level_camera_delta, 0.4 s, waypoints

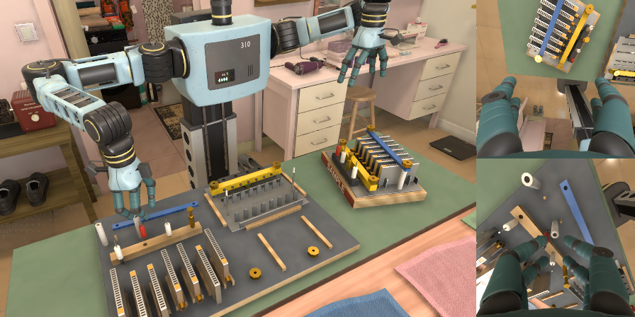R -239 495 540, 9 100 -1, 13 0 99, 22, tips 19 -19 131, 19 19 131, -19 19 131, -19 -19 131. L 342 315 875, 0 100 0, -85 0 -53, 112, tips 19 66 131, 19 -66 131, -19 -66 131, -19 66 131. Base. Camera 607, -2 56 83, 100 3 0

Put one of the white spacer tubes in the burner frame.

R501525499500500500501t500500500i500500500m500500500r500500500 L500500500500500500500 B500500500
